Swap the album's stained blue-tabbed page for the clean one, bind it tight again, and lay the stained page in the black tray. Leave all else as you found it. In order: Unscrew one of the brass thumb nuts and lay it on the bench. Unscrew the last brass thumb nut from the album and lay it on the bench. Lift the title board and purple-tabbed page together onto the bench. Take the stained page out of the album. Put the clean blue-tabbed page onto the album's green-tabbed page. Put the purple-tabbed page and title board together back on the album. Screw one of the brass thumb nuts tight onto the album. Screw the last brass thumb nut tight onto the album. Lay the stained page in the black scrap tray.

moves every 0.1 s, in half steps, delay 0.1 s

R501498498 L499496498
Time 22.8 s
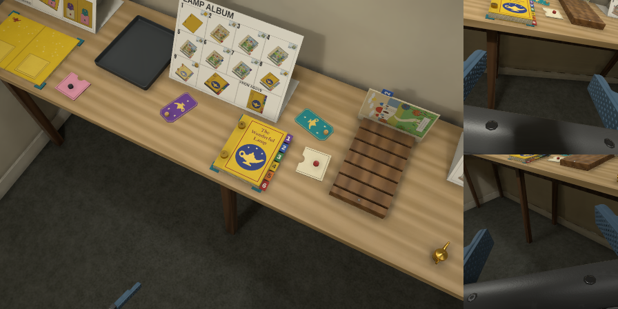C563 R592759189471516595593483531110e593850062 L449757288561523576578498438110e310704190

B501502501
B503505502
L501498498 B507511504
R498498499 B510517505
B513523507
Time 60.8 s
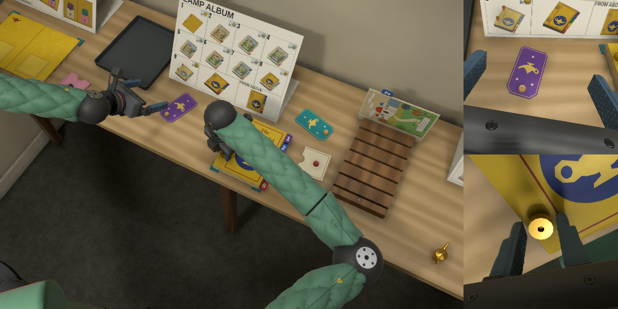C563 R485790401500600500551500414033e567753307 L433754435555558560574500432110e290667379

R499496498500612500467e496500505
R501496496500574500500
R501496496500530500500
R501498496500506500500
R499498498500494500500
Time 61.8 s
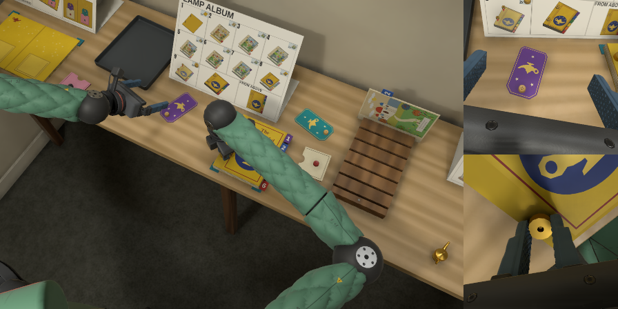C563 R485790401500600499564500423022e567752308 L433754435555558560574500432110e290668379

R501498498500384500500
R499498498502384501500
R499498498500380500500
R499498498500384500500
R499498498499382502500
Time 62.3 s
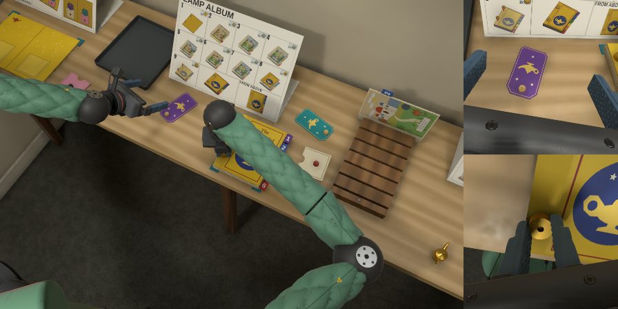C563 R485790401501600500598500518022e567751308 L433754435555558560574500432110e291668379

R499496498499384502500
R499496498499382502500
R499496498499382502500
R499496498499382502500e496496505
R499496498499382502500
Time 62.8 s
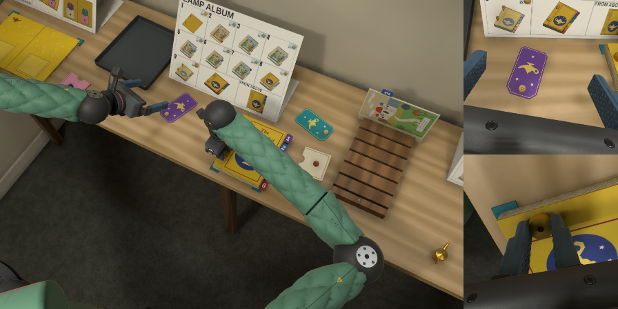C563 R485790401501600500534500594022e567750307 L433754435555558560574500432110e290668379

R499496498499384502500
R499496498499382502500
R499496498499384502500
R499496498499382502500
R499496496500382500500
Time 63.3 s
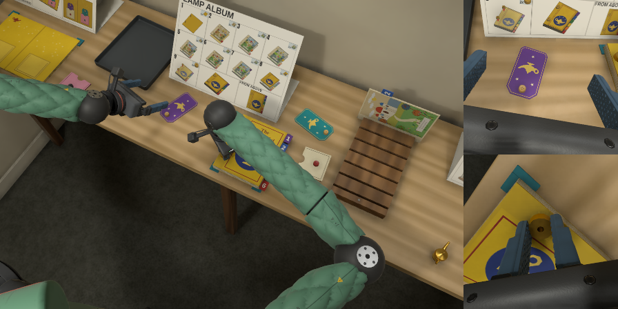C563 R485790401500600500436500577022e567750307 L433754435555558560574500432110e290668379

R499496496500382500500
R499496498500382500500
R499496498498382501500e496496505
R499496496500380500500
R499496496500382500500
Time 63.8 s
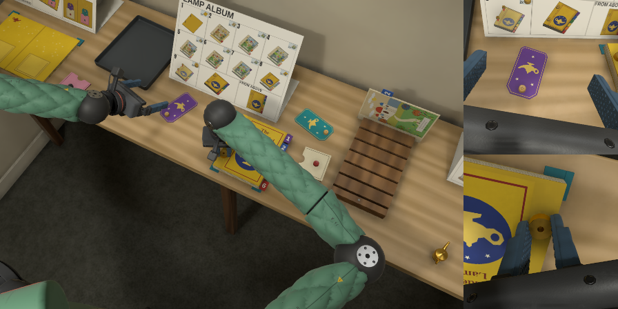C563 R485789401500600500402500483022e567749307 L433754435555558560574500432110e290668379

R499482496500416500500
R499460496500460500500
R501458496
R501478498500500500500
L501498498
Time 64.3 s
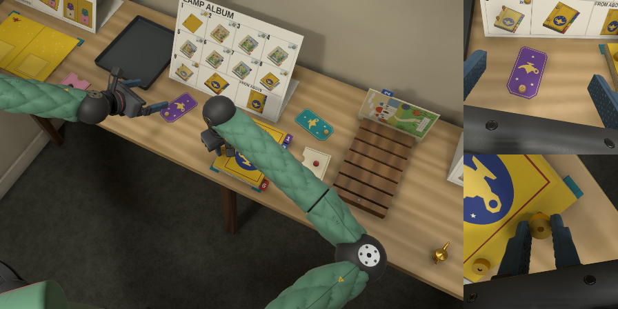C563 R485784401500600500415500447022e567746307 L433754435555557560574500432110e290668379

hold
hold
hold
R536496477500542500500
R569496455500584500500
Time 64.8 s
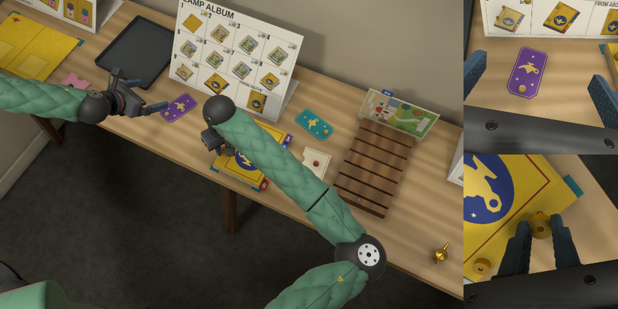C563 R486784400500600500410500456022e568746306 L433754435555558560574500432110e291668379

R589496442500604500500
R585496443500602500500
R586496446500606500500
R586496446500606500500e541500420
R584496447500604500500e537496421
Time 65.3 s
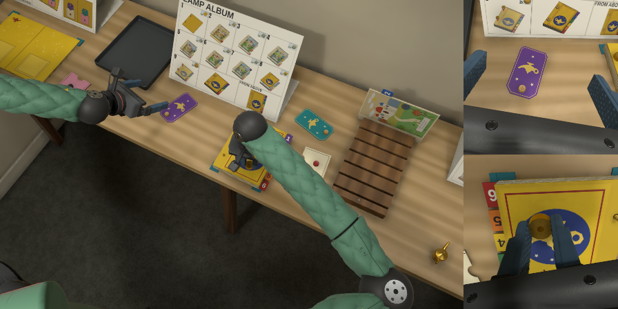C563 R508784386500600500411500546022e581747284 L433754435555558560574500432110e290668379

R586496446500606500500
R584498445499604502500
R586500446499604502500
R586498446498606499500
R581498448498604499500
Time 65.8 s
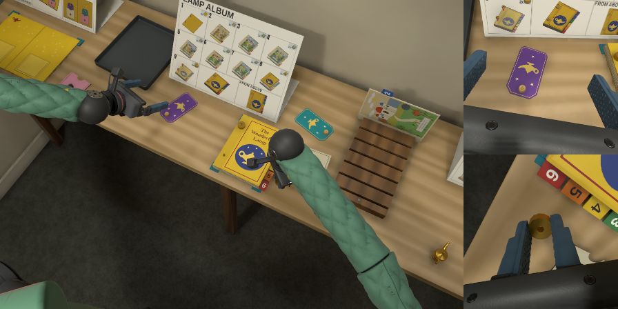C563 R531784372499600500485500599022e589747262 L433754435555558560574500432110e290668380

R571510454500604500500e517500434
R559526463501602498500 Le508504509
R536546477501598498500e504520470 Le509504513
R515556490500590500500e501528488
R501550496500554500500e500526500
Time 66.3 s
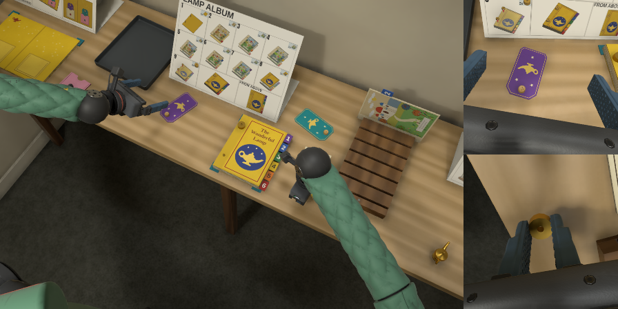C563 R543793364500600500567500574022e592749248 L433754435555558560574500432110e290668380

R500522500500522500500e498514508 Le511498505
hold
R499496498
hold
hold
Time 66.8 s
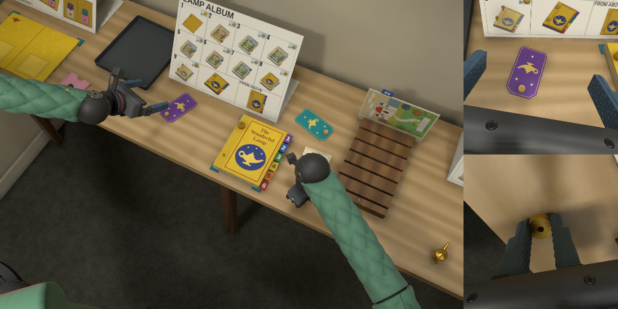C563 R543796364500600500574500567022e592751248 L433754435555558560574500432110e290668380

hold
hold
R498498499
R496498501
hold
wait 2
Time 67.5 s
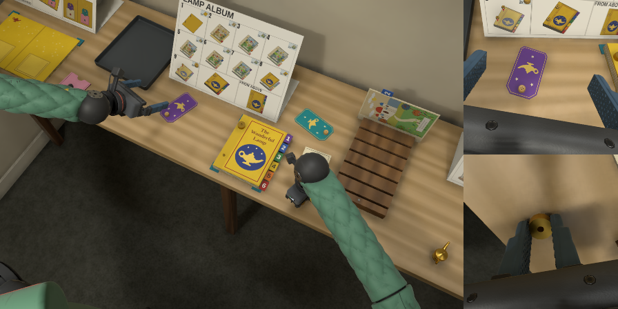C563 R543796364500600500574500567022e592751248 L433754435555558560574500432110e290668380

R499496498500500500518
hold
hold
hold
R500490500
R500478500
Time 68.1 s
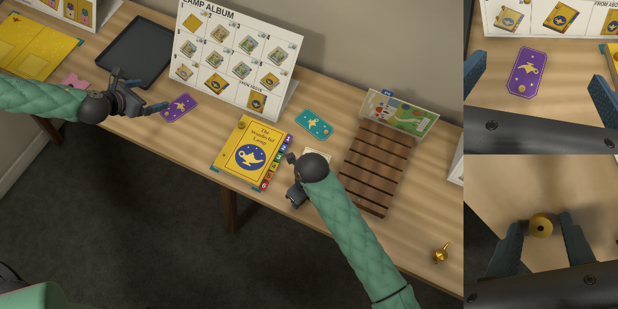C563 R543796364500600500574501567040e592751248 L433754435555558560574500432110e290668380

R498460499500524500500
R496442501500568500500
R487438515500602500500
R473450536501610498500e490478557
R454470560498602499500
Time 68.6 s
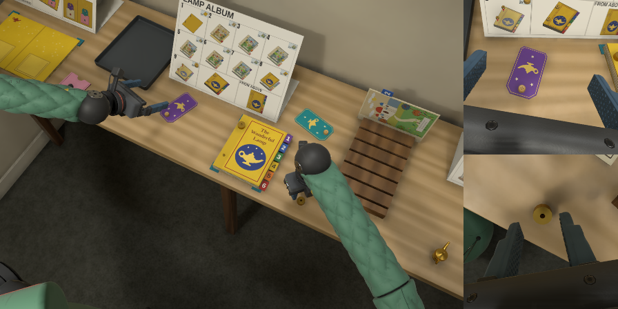C563 R541784368500600500599500513040e591746254 L433754435555558560574500433110e290668379

R440484579500594500500
R433494589500588500500
R432498593501586498500
R432496593501586498500
R433496589501586498500
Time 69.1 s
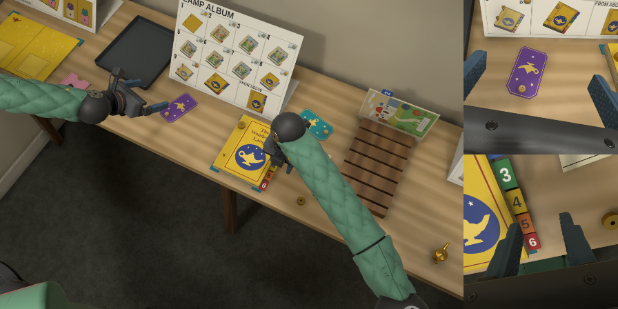C563 R525782391500600499578500438040e583745280 L433754435555558560574500433110e290668379

R431498590502588501504
R432498591502586501500e444498602
R434498591500586500500e435496602
R435498590501584498497e432496599
R436506586502588499500e432504591
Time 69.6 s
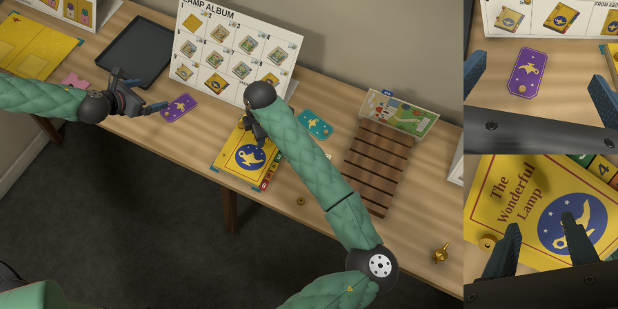C563 R508783415500600499513499401044e568743306 L433754435555558560574500433110e290668380

R440508580502594499500
R456522558502592501500
R478540527502582501500
R496538507502562501500
R502520499500532500500
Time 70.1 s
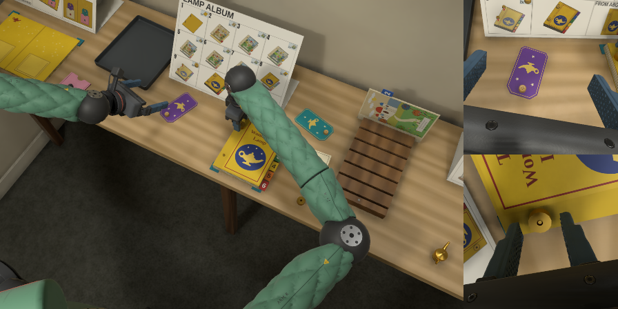C563 R498790428500600499443500418041e559746318 L433754435555558560574500432110e290668380

hold
hold
hold
hold
hold
